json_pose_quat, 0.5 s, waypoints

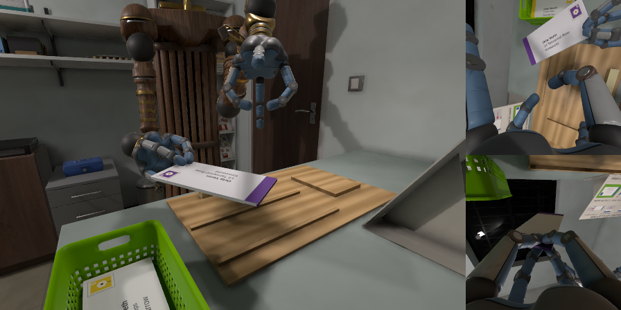R 808 -199 174, 92 39 -2, -26 65 71, 6, tips 0 -13 177, 11 -3 176, -1 12 177, -12 1 177. L 846 -25 296, 42 -23 -88, -49 -87 -1, 32, tips 0 26 163, 146 0 158, 0 -26 163, -146 0 157. Base. Camera 1309 -275 330, -90 35 -26, 37 93 -2
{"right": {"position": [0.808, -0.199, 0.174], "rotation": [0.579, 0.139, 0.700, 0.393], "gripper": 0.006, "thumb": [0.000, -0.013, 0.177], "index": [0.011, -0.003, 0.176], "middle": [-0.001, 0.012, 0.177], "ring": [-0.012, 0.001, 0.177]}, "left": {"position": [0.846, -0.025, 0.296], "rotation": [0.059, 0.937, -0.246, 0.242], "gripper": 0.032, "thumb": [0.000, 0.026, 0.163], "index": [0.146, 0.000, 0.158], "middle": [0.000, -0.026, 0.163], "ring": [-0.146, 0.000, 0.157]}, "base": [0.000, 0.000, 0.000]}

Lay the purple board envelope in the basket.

{"right": {"position": [0.897, -0.304, 0.185], "rotation": [0.604, 0.316, 0.708, 0.186], "gripper": 0.000, "thumb": [-0.007, 0.018, 0.152], "index": [-0.020, 0.020, 0.149], "middle": [0.010, -0.030, 0.139], "ring": [0.027, -0.019, 0.143]}, "left": {"position": [0.781, 0.075, 0.293], "rotation": [0.046, 0.945, -0.156, 0.284], "index": [0.145, 0.000, 0.158], "ring": [-0.145, 0.000, 0.158]}}
